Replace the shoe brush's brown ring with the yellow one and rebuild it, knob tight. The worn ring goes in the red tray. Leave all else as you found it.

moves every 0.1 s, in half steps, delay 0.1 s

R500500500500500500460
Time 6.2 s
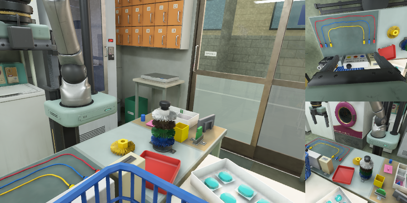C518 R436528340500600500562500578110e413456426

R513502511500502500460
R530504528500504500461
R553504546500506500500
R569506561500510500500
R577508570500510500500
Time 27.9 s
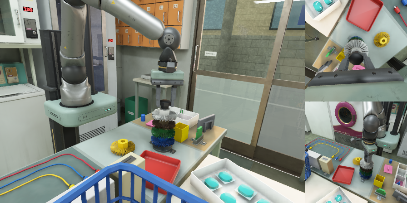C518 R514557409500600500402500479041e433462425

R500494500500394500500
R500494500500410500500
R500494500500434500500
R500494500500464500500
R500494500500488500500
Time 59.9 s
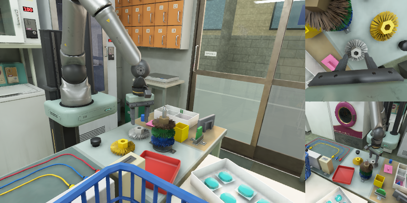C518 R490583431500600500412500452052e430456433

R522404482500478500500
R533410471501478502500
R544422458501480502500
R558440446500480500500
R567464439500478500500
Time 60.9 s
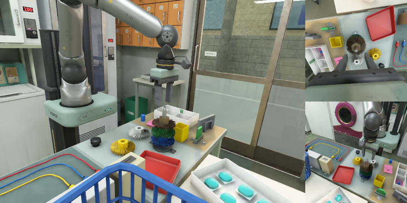C518 R513556410499600500437500423052e431462423

R502572499
R501550502499500498500
R498528501
hold
hold
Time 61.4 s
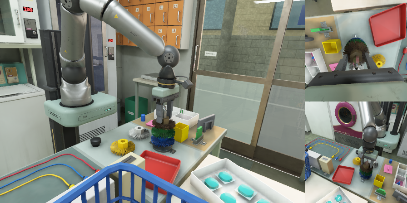C518 R514572409500600500438500422052e436468417

hold
R500500500500500500460
R500500500500500500460
R500500500500500500462
hold
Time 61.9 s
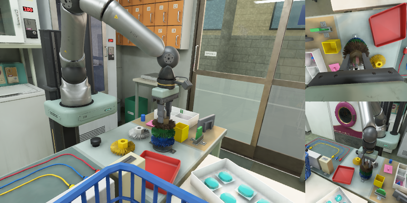C518 R514572409500600500438500422035e436468417

R500486500
R500462500
R500434500
R500410500
R500408493500502500500
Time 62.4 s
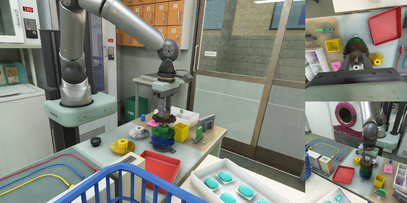C518 R514564409500600500438500422035e433465420

R497424485500504500500
R494450460500508500500
R486472426500514500500
R480494404501516502500
R479512399500516500500
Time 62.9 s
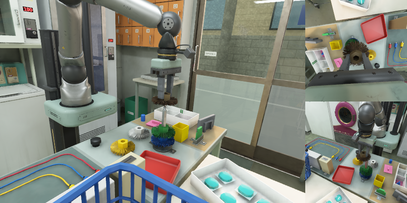C518 R512546400500600500433500426035e428461423

R483532404500518500500e498536452
R484554413500518500500
R486574426500516500500
R489588447499516498500
R492596464497518500500
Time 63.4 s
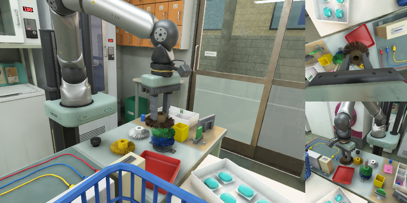C518 R507557375500600501422501437035e429471410

R496602478498518501500
R499592488500514500500
R499574496500510500500
R499544498499506498500
R500518500
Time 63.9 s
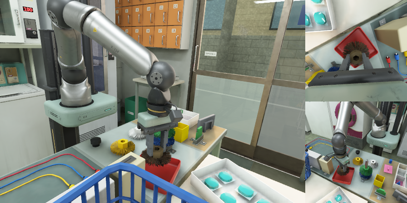C518 R506582369500600501414500449035e433482402

hold
hold
hold
R500514500
R500530500
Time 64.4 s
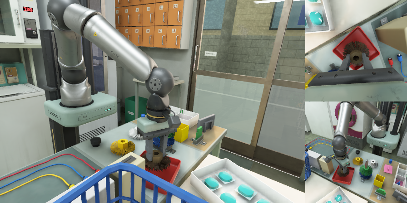C518 R506585369500600500413500450035e434482402

R501536502
R501532502
R500526500
R499520498
R500510500
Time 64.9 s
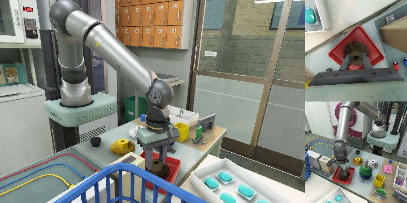C518 R506594369500600500413500450035e436486400

hold
hold
R500502500500500500521
hold
hold
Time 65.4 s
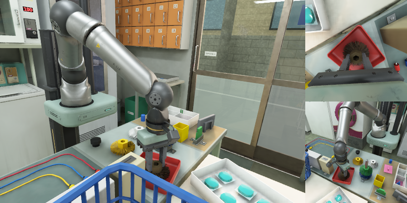C518 R506595369500600500413500450050e436487400

hold
R500496500
R500476500
R495454504500504500500
R478448521500510500500
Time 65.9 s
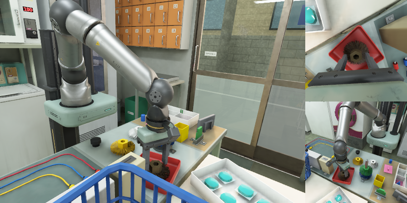C518 R506591369500600500413500450056e436486400

R460454544500516500500
R444466562500520500500
R433480575501522502500
R427490580501524502500
R427498580500524500500
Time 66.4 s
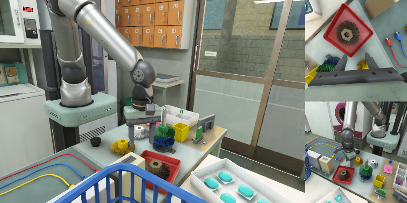C518 R492582384500600500406500466056e427470411

R428508579500522500500
R434516572501522502500
R453526551503516500500
R475532528503510500500
R491524511501506502500
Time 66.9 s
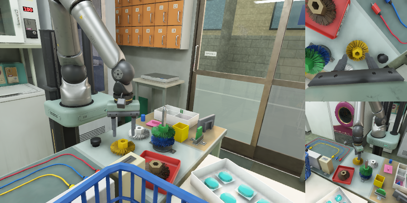C518 R476586402500600500401500484056e421459424

hold
hold
hold
hold
R500516500
R500530500
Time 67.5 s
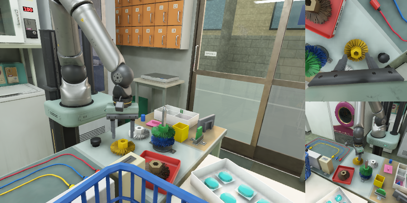C518 R476588403500600500401500486056e422459423

R500534500
R500530500
R500518500
R500506500
hold
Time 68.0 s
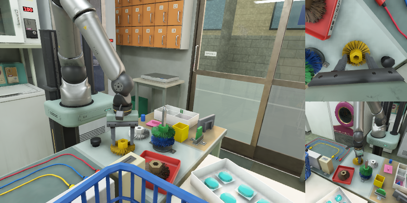C518 R476595403500600500401500486056e426463419

R500500500500500500460
R500500500500500500460
R500500500500500500462
hold
R500496500500498500500
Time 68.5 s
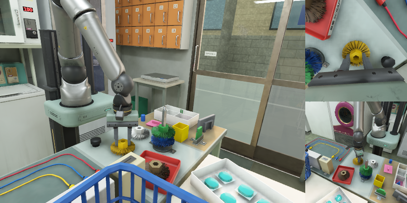C518 R476595403500600500401500486035e426463419

R500476500500496500500
R502450499500492500500
R503424500500484500500
R506406501500474500500
R511398502500470500500
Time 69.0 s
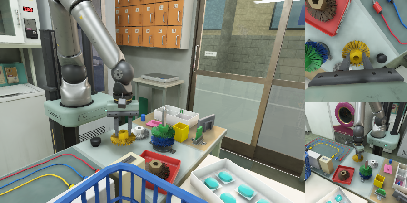C518 R476583403500600500403500476035e420458424

R518400502502470499500
R525402504502472499500
R536406506500472500500
R553414509500470500500e498496511
R566426509500470500500
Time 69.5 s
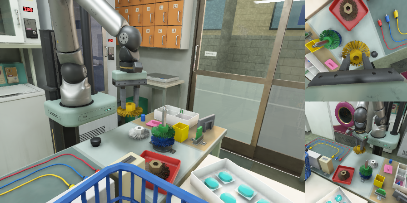C518 R483555404500600500413500450035e413451438

R579444510500472500500
R592464515500472500500
R597488514500470500500
R591508513500472500500
R567524511500478500500
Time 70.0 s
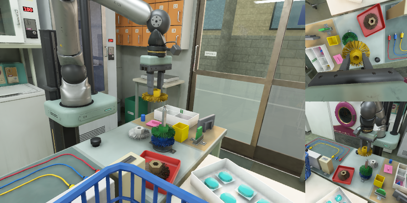C518 R507545408500600500431500428035e422456429

R537530508500486500500
R514520502500492497500
hold
hold
hold
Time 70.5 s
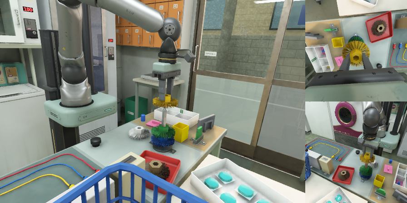C518 R514550409500600500438501421035e429462423

R500514500
R500528500500502500500
R500536500
R498538501
R500544500
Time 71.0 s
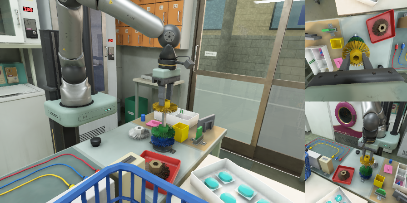C518 R514556409500600500438500422035e430463421

R500552500
R500554500
R500548500
R500538500
R500526500
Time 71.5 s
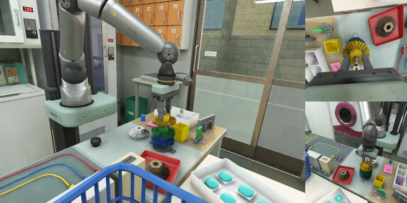C518 R514570409500600501437500422035e434467417

hold
R500502500
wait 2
R500502500500502500521
hold
R500500500500500500500
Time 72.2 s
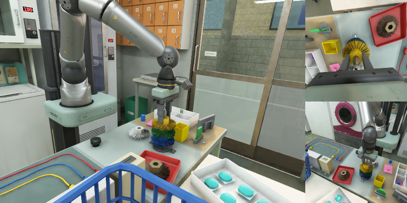C518 R514572409500600500437500422050e435469416

hold
R500486500
R500464500
R500442500
R498424501500502500500
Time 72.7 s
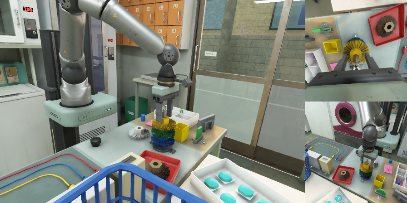C518 R514568409500600500437500422056e434467417

R487428512500506500500
R469448529500512500500
R451474548500516500500
R436496561500520500500
R431520565501522502500
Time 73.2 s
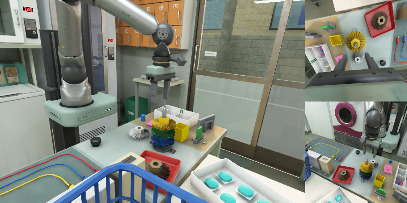C518 R508553415501600500431500428056e426457428

R436544561501522502500
R447566550500522500500
R459582539500522500500
R474592526501520502500
R483598514501520502500
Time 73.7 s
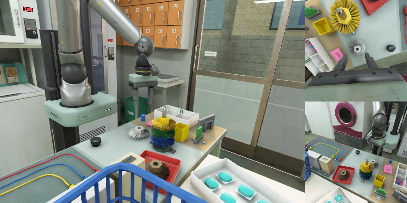C518 R492567430500600500417500444056e422452439

R491590509500518500500
R496570505500514500500
R498542501500508500500
R500516500
hold
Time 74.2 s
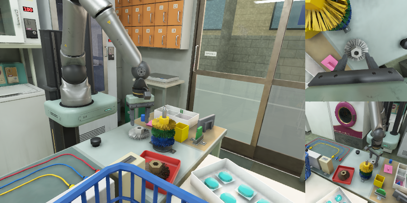C518 R489588432500600501410500456056e433458431

R500500500
hold
R500508500
R500522500
R500532500
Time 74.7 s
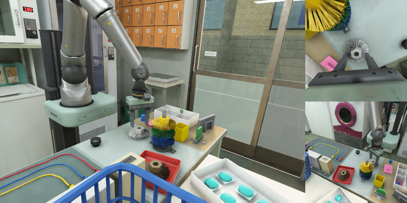C518 R489589432500600500410500456056e434459430

R499532498
R500524500
R500512500
hold
hold
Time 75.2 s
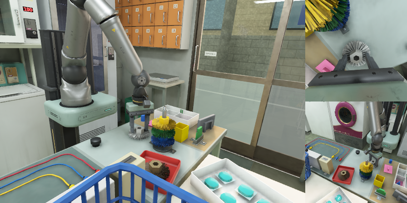C518 R489596432500600500410500456056e438462428

R500498500500500500460
R500500500500500500460
R500500500500500500460
R500500500500500500490
R500488500500498500490
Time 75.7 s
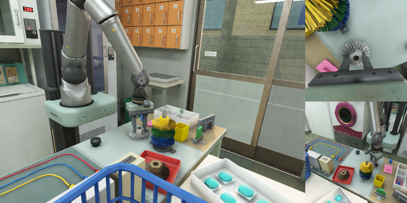C518 R489595432500600500410500456035e438462428

R500468500500496500490
R502440499500494500500
R503416498500488500500
R505404494500484500500
R507404493500482500500
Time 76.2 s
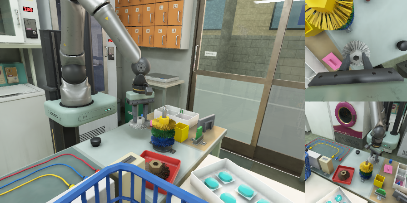C518 R490580432500600500413500450035e430456432

R512404489500482500500
R517406483500482500500
R527410476500482500500
R535416467501482502500
R546430457500482500500e504512468
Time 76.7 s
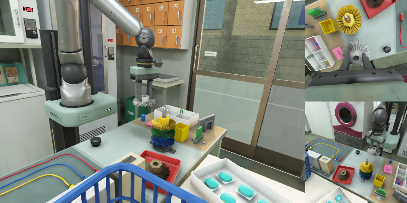C518 R495554427500600500423500436035e418450442

R558448446500484500500
R564472439500484500500
R566496438500484500500
R554516449500486500500
R534528468499488498500
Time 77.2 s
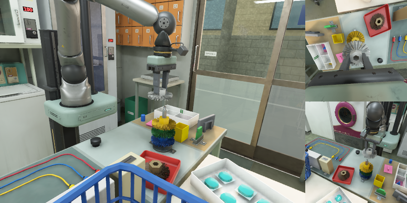C518 R511546412499600500434500424035e425457428

R517526486499492498500
R505514496
hold
hold
hold
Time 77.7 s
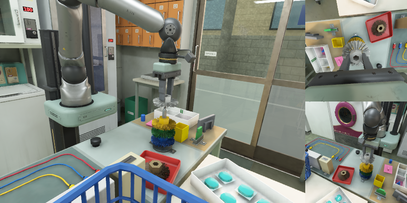C518 R514550409500600500438500421035e430462422

R500516500
R498534501500502500500
R500544500
R499546498
R499540498
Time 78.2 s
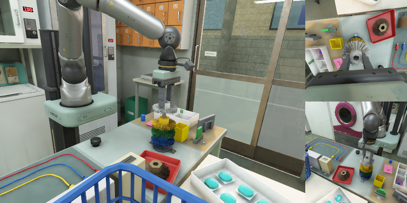C518 R514557409500600500437500422035e431464420

R500532500
R500516500
hold
hold
R500502500500500500521
hold
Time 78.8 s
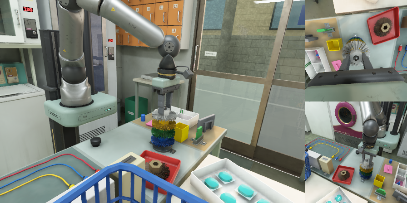C518 R514563409500600500437500422035e433466418

hold
hold
R500488500
R500468500
R488456501500502500500
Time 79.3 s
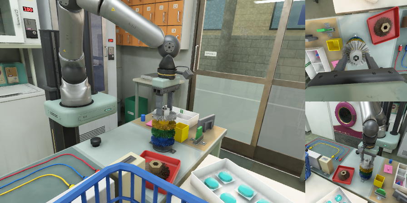C518 R514562409500600500437500422056e432466419

R468458501500508500500
R443468499500512500500
R417480498500514500500
R403490498500516500500
R398498499500518500500
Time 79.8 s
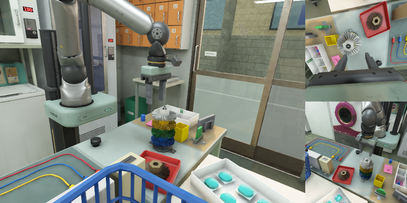C518 R502553409500600500432500427056e421457427

R401504500501516502500
R401510500501516502500
R400518498500516500500
R403526498500516500500
R408538499501516502500
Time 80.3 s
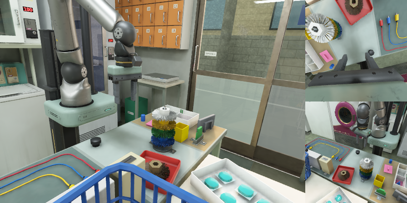C518 R474555408501600500421500439056e408447447

R416550499501516502500
R426564499500518500500
R438576500500518500500
R454584498500516500500
R470592499500516500500
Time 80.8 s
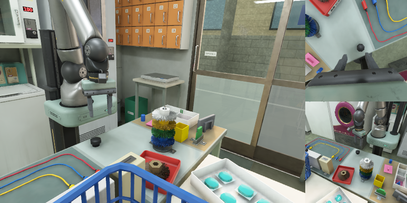C518 R453570408500600500412501453056e405447449

R481584501498514501500
R491566501500510503500
R498540501
R500516500500502500500
hold
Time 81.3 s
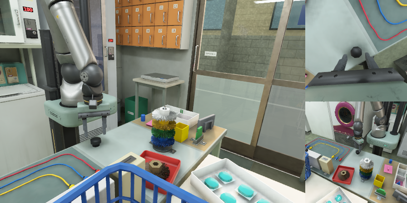C518 R448590408500600501407500462056e407454431

hold
hold
hold
R500518497500498500500
R500536497
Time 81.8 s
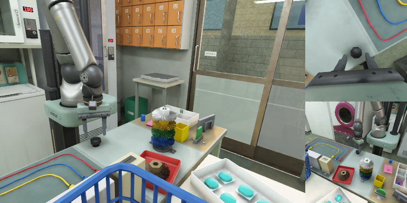C518 R448590408500600500407500463056e407454431

R502540499500498500500
R501536502
R498522501
hold
hold
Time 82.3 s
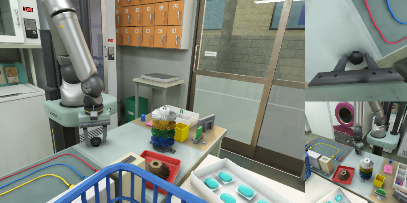C518 R448599408500600501408500461056e413458423

R502500499500500500460
R502500499500500500460
R500500500500500500460
R500500500500500500490
R500496500500498500490
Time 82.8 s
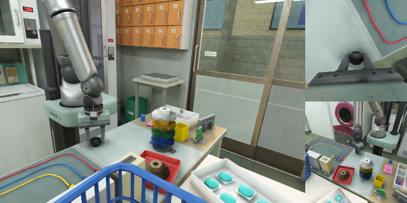C518 R448599408500600500408500462041e413458423

R500476500500498500490
R500452500500496500500
R506426501500490500500
R510408500500484500500
R517402500500482500500
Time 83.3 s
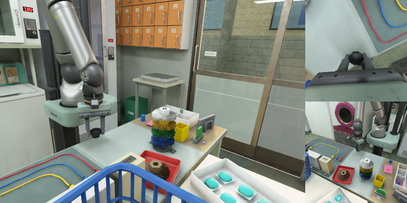C518 R449586408500600500410500456041e407453431

R527402500502482499500
R540406501502482499500
R550412501500482500500
R564422501500482500500
R576432500502482499500
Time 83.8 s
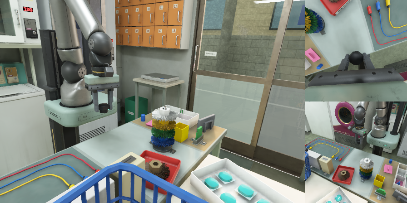C518 R459561408500600499419500441041e406445454

R586446500502482499500
R592460501500482500500
R596472500500482500500
R600482499500482500500
R603490500500482500500
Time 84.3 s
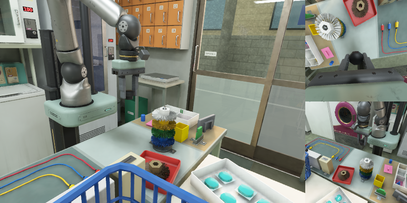C518 R483549409500600500430500428041e408448443

R603498503499482498500
R600506502499482498500
R594514501500482500500
R572524500500486500500
R543528501499490498500
